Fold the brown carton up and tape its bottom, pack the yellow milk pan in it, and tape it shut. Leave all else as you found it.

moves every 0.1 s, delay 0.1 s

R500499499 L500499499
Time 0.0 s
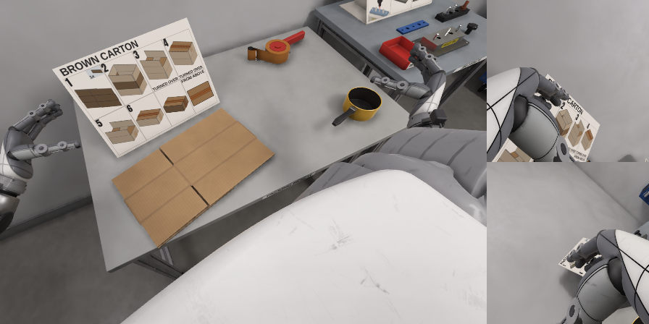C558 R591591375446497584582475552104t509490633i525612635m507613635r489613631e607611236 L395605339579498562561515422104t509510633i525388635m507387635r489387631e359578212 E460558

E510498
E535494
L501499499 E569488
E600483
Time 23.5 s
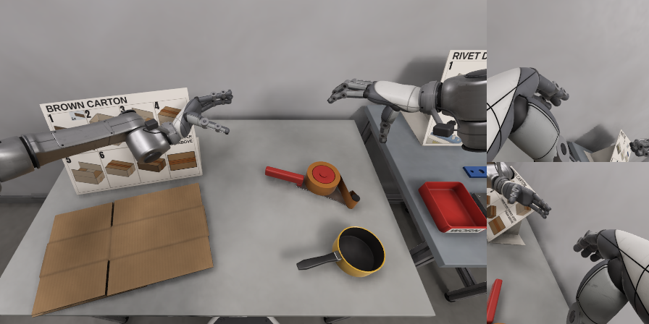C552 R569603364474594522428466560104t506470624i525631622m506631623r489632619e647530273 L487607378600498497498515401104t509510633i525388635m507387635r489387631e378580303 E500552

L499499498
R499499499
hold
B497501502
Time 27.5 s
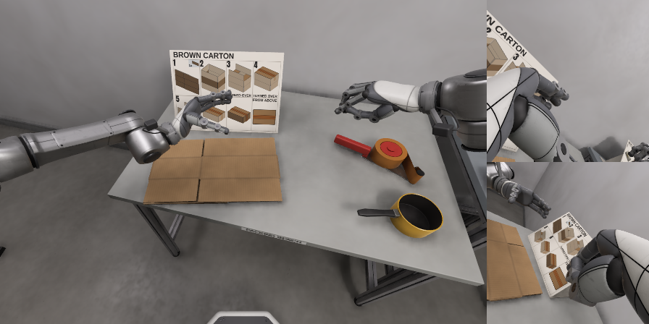C552 R569603364474594522428466560000t525569603i517584639m505565618r485578625e647530273 L487607378600498497498515401104t509510633i525388635m507387635r489387631e378580303 E500552

Rt499488487i501482496
Rt500497497i500494498m500499493r501498488
Rt500499498r500500494
Ri499501500 L499499500499500500500
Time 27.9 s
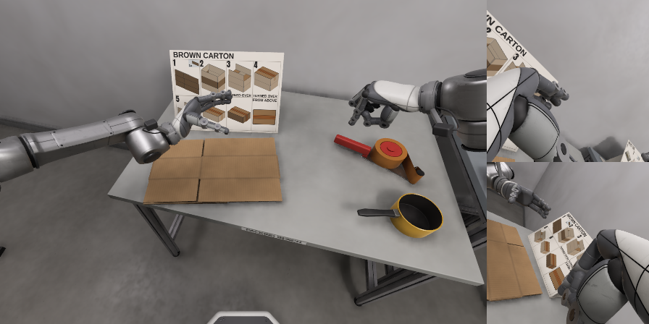C552 R569603364474594522428466560000t522548588i519552635m507547582r489543575e647530273 L487607378600498497498515401104t509510633i525388635m507387635r489387631e378580303 E500552

L496499503496498498500
Ri500502501 L491500510489496496500
Ri500502501 L484502518481493493500
L476503526474490490500
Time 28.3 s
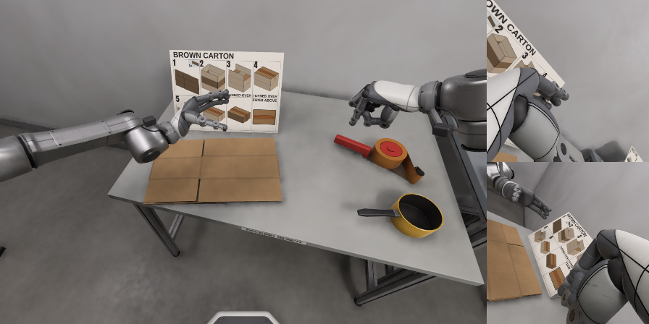C552 R569603364474594522428466560000t522547587i519551634m506547581r489544571e647530273 L484608382600494502502503400104t509510633i525388635m507387635r489387631e378580303 E500552

L468505531467486486500
L461508535460483481500
L453513536454479476500
L445518535451475471500
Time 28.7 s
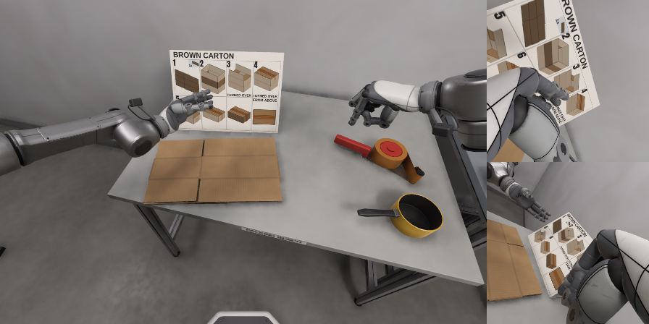C552 R569603364474594522428466560000t522548587i519552635m506547581r489544571e647530273 L470610397593478530516451414104t509510633i525388635m507387635r489387631e375577302 E500552

L439524530448472467500e493493495
L436527522446469463500e492489496
L436528512444465459500e491490494
R500500499 L440530500444463457500e491491493
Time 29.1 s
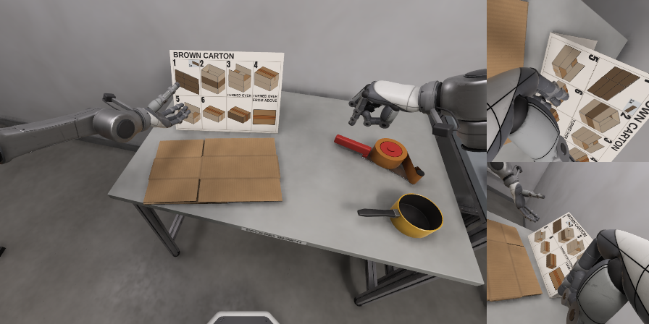C552 R569603364474594522428466560000t522548587i519552635m506547581r489544571e647530273 L443621410557483580499402480104t509510633i525388635m507387635r489387631e371573299 E500552

L446525490446461456500e492488495
L455518481447461456500e492489494
L465509474448461456500e492489493
L475500470450463457500e493489494
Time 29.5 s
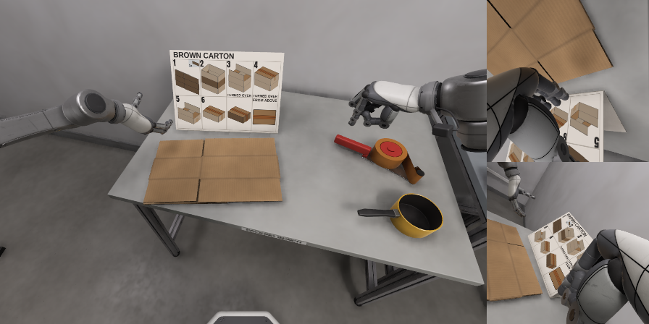C552 R569603364474594522428466560000t522548587i519552635m506547581r489544571e647531273 L419633405509536593433433532104t509510633i525388635m507387635r489387631e367568295 E500552

L482490469453466459500
L488485469457471463500
L490483470461475468500
L491483472464479473500
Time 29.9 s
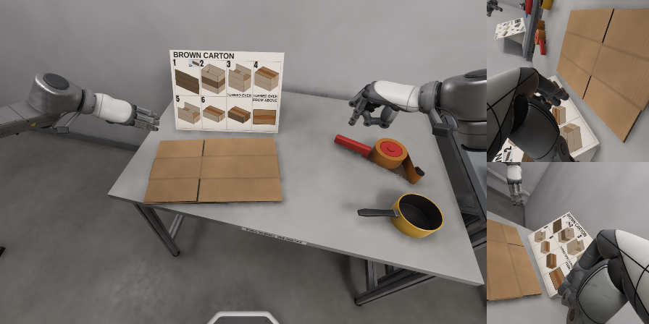C552 R569603364474594522428466560000t522548587i519552635m506547581r489544571e647530273 L413631391509584554401502513104t509510633i525388635m507387635r489387631e363564292 E500552

L493482476469483477500
L494482480474487481500
L495484485480491485500
L496488489485494490500
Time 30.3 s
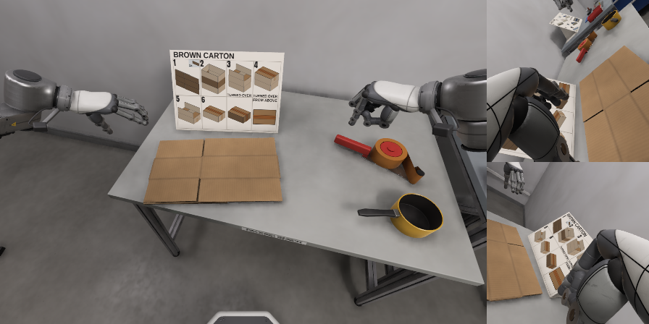C552 R569603364474594522428466560000t522548587i519552635m506547581r489544571e647531273 L411625381527594522406531485104t509510633i525388635m507387635r489387631e360561288 E500552

L498493493491496494500
L499496496
hold
hold
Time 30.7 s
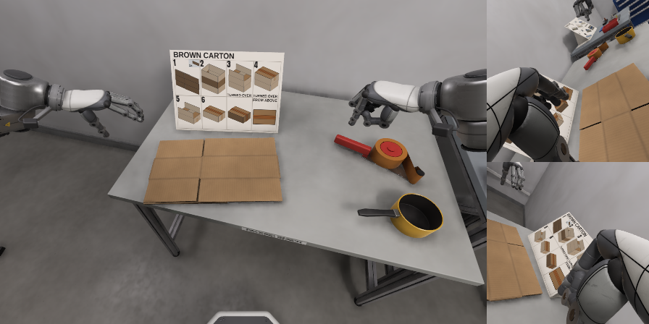C552 R569603364474594522428466560000t522548587i519552635m506547581r489544571e647531273 L410621378536593510411537474104t509510633i525388635m507387635r489387631e360561287 E500552

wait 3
L501500499
hold
L501499499
hold
hold
R490517504500497500500 L501510499t500499500i500501500m500501500r500501500
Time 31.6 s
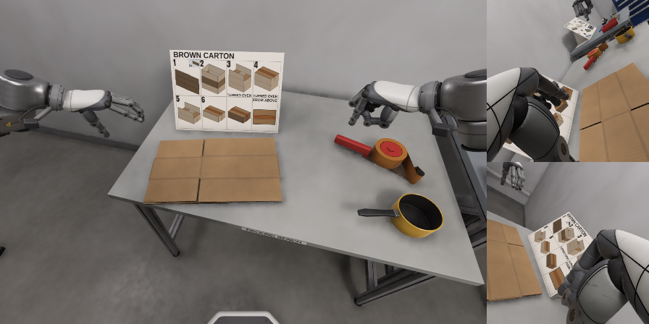C552 R569603364474594522428466560000t522548587i519552635m506547581r489544571e647530273 L410621378536593510411537474104t509510633i525388635m507387635r489387631e360561288 E500552

R479535509500493500500 L503521499t501496501i500504501m500505500r500505500
R474544513500492500500 L504528500t501494500i500507500m500508500r500508500
R474543514500492500500 L504527501t501493500i500507500m500510500r500510500
R475542512501492500500 L503526499t501492500i500508500m500510500r500510500
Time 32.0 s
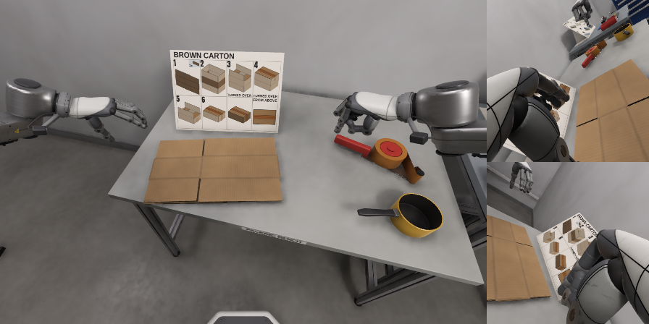C552 R562615368472594519423466554000t522548587i519552635m506547581r489544571e644540283 L411629378536593510411537474098t509506634i525392636m506392635r489392631e361565289 E500552

R475542510501492500500 L504525498t501491500i500508500m500511500r500510500
R475542510501492500500 L504526498500500500500t502490500i500510500m500511500r500511500
R475542512500492500500 L503526499t502489500i500510500m500511500r500511500
R475542513500492500500 L503526500t502489500i500511500m500511500r500511500
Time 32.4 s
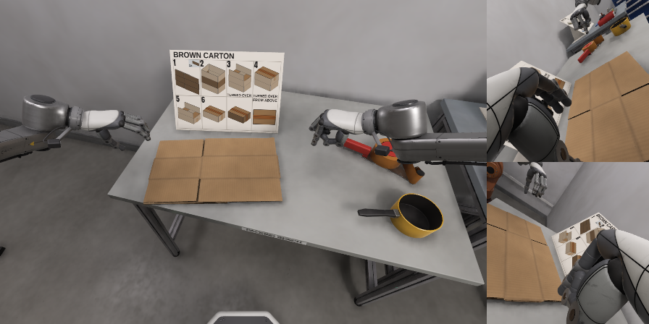C552 R552633373470594516417466544000t522548587i519552635m506547581r489544571e637555295 L412640378536593510411538474075t511495634i525403635m506406635r489405631e364573290 E500552

R475542513501492500500 L503526500t502489500i500511500m500510500r500510500
R475542512501492499500 L504526499t502489500i500511500m500510500r500510500
R477539510501493499500 L504523499t502490500i500510500m500505500r500505500
R485524506501496500500 L502514499t500497500i500505500m500505500r500505500
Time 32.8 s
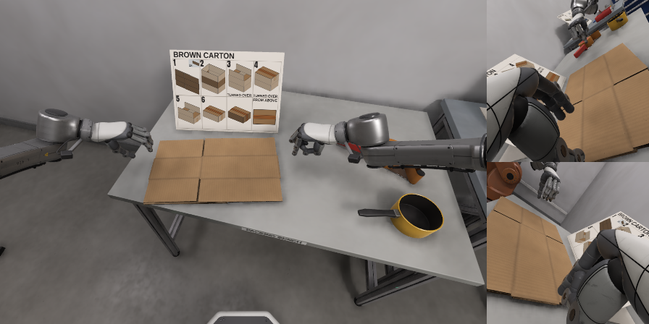C552 R542649377468594512413466535000t522548587i519552635m506547581r489544571e625570305 L413650378536593510411538474051t513483634i525416636m506417635r489417631e369580292 E500552

L501505498t500498500i500503500
Lt500501500m501500500
Lt500493499i500505499m500501499
Lt500500501i500501500m500501500
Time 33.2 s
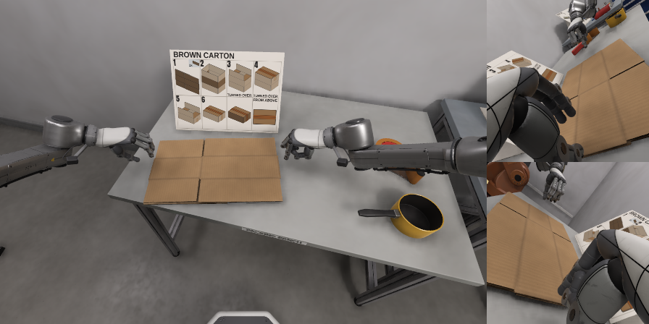C552 R537658380467594511411466530000t522548587i519552635m506547581r489544571e620575308 L414656378536593510411538474038t514477634i525423636m507423635r489423631e370583292 E500552

Lt500500501i500501500m500501500
R501500500 L501499500t500492499i500504500m500503500
L501498500t500499500i500499500m500500501
R501500499 Lm500499500
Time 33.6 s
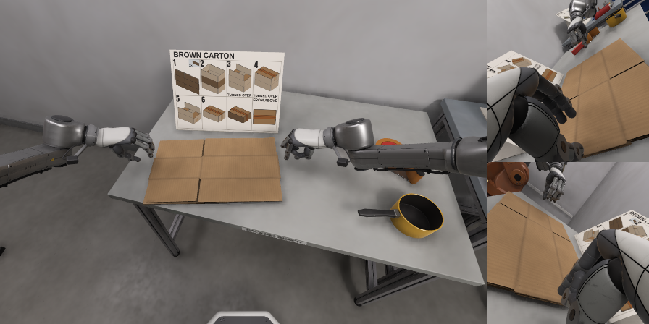C552 R537658380468594511411466531000t522548587i519552635m506547581r489544571e620575308 L414656378536593510411537474035t514476634i525425635m507424635r489423631e370583292 E500552

hold
hold
hold
R499513499 L502514499
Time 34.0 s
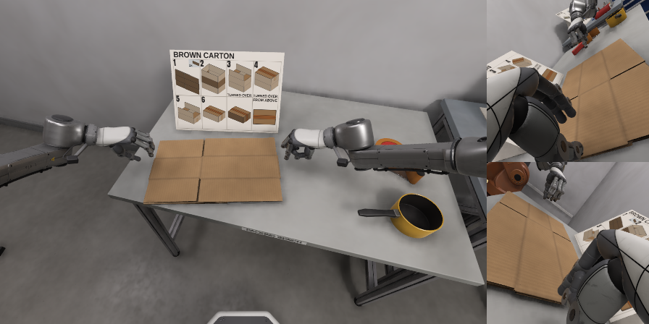C552 R537658380467594511411466531000t522548587i519552635m506547581r489544571e619575308 L414656378536593510411537474035t514475634i525424635m507424635r489423631e370583293 E500552

R498526499 L504527499
R497528499 L505530498
R496519499500500500500 L503522499
R493510498 L502512498
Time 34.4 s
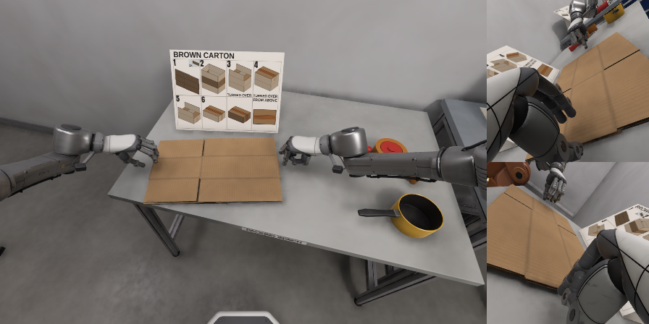C552 R536667380467594511411466530000t522548587i519552635m506547581r489544571e616581308 L415665378536593510411538474035t514475634i525424635m507423635r489423631e375589294 E500552

R492503499 L503503498
R493502499 L505499499
R496504499 L508499499
R498504498 L510498499
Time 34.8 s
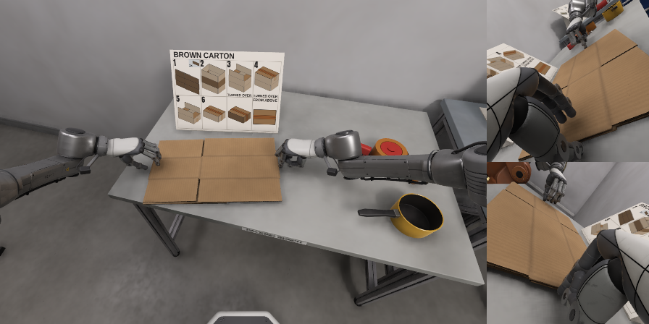C552 R533670380468594511411466531000t522548587i519551634m506547581r489544571e614584309 L417668378536593510411538474035t514475634i525424635m507423635r489423631e377591295 E500552

L510498499
Ri499501500 L508498499
R499499499 L506499499
hold
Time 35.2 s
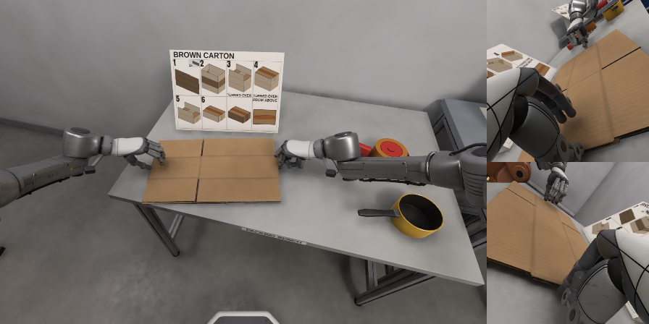C552 R533671380468594511411466531000t522548587i519550634m506547581r489544571e613585309 L420668379536593510411537474036t514476634i525424635m507423635r489423631e377591295 E500552

hold
Lt500498499
Lt500497499
L502499498
Ri499504501 L502493498
R501500499 L502486498t501497500
L503479499
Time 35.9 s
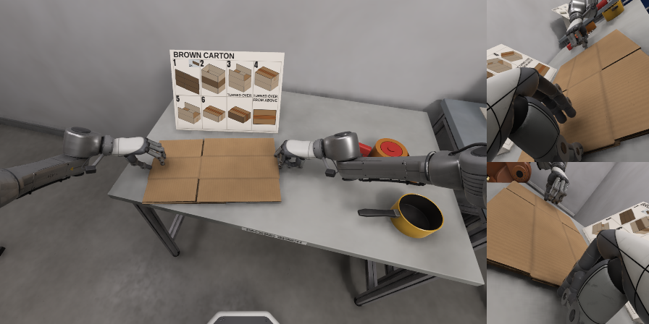C552 R533671380468594511411466531000t522547587i519549634m506547581r489544571e613585309 L421668378536593510411537474036t514476634i525424635m507423635r489423631e376590294 E500552

Ri499505502 L504475499t501496500
L506471499
R501500499 L508467499
R501500499i499506502 L510463499t501494499
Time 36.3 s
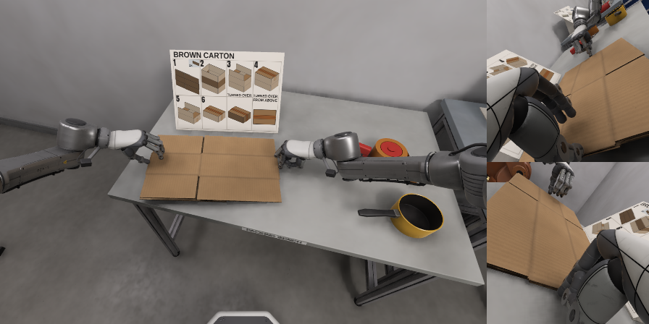C552 R533671380468594511411466531000t522548587i519549634m506547581r489544571e613585309 L422658378536593510411537474038t514477634i525424635m507423635r489423631e372584293 E500552

Ri498507502 L513461499t501492499
R501500499 L518458499
R501500499i498508502 L523455499t502489499
R501500498501500502500 L529453499t502486498
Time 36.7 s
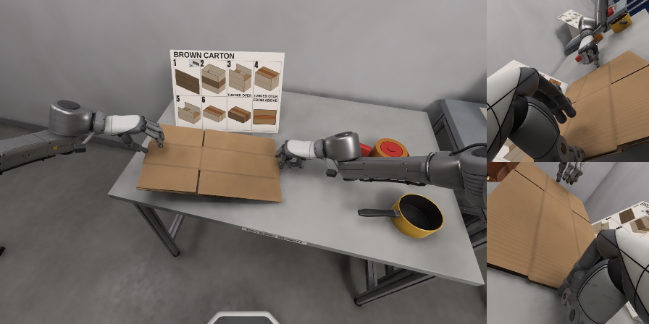C552 R534671380468594511411466531000t522548587i519549634m506547581r489544571e613585309 L426642379535593511411537474042t513482635i525424635m507423635r489423631e367574292 E500552

R500499498501500503500 L534453499t503483498
R499497498501500505500i498509503 L539456499t504479497
R499495498502500507500i497513504 L544459499t505474496
R497493498503499508500i497517505 L549463499t505470496
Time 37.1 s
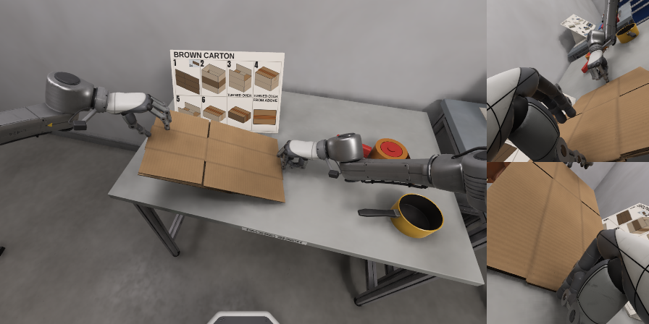C552 R535671380465593512412463530000t522547587i520544631m506547581r489544571e614587307 L437622379534593511410536474050t512489635i525424635m507423635r489423631e365562294 E500552

R496491498503500509500i496518506 L551467499t506468495
R500492498503500509500i497515504 L551471500t504481496
R502489499503500509500 L551475499t502491498
R503489499503500508500 L552480499t500498500
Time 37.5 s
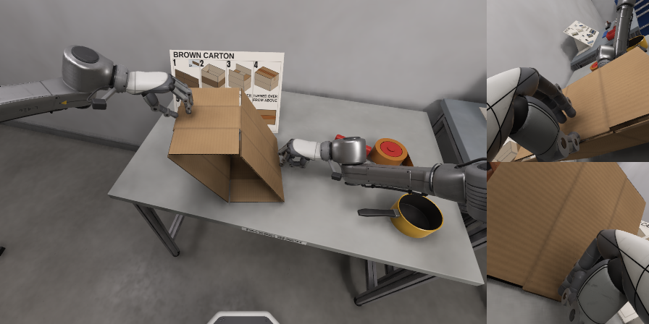C552 R534668380456588515416453529000t522548587i519551634m506547581r489544571e616591303 L454609379535593510410536474023t517463632i525424635m507423635r489423631e369554301 E500552

R502490499502500507500 L552483499t499503501
R502493499502500506500i499507501 L548487499t499507502
R502495499502500504500 L544491499t498510502
R502496498i499505501 L539495499t498511502
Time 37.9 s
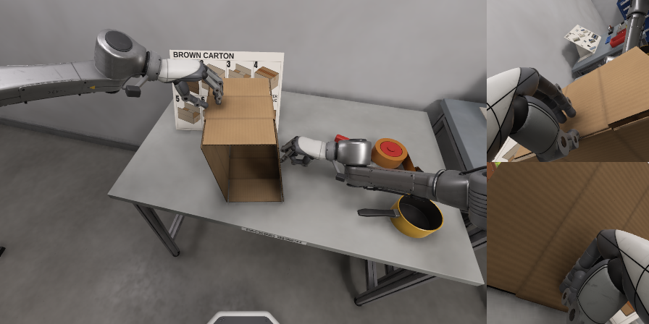C552 R535664380447583518422444527000t523548587i518557636m506547581r489544571e617593301 L475601380535593510411537474020t517460631i525424635m507423635r489423631e377549310 E500552

R503495497i499505501 L533497499t498511502
R508487489i499504501 L519499499t498511502
R515478481 Lt498510502
R521473476i500499500 L499501498t498510502
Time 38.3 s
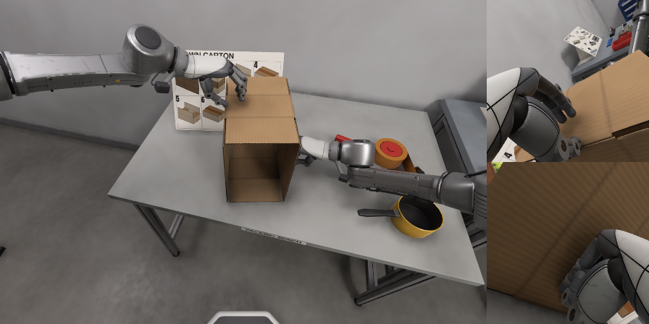C552 R536662379445581519423441526000t523548587i518556636m506547581r489544571e620592298 L491599380536593510411537474029t516469633i525424635m507423635r489423631e385547316 E500552

R520474477i501496499 Lt498510502
R512484485499500501500i501495499
R504494495 Lt498509502
Lt498509501
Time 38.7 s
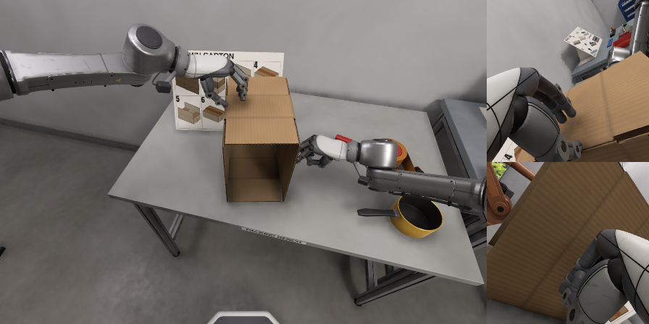C551 R544651370445581519423441526000t523548587i518554635m506547581r489544571e631585291 L491598380536593510411537474033t515473634i525424635m507423635r489423631e385547317 E500552

hold
Lt498510501
hold
R499498499
R499498499
